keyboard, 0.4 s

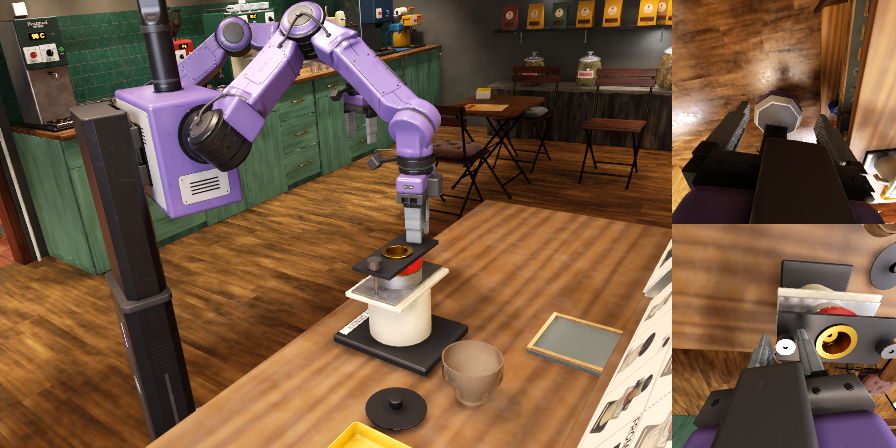R 123 432 988, 0 100 0, -41 0 -91, 37. L 43 380 1590, 0 100 0, 53 0 -85, 94. Base. Camera 633, -3 38 93, 100 8 0

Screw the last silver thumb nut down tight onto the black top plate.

R> q45
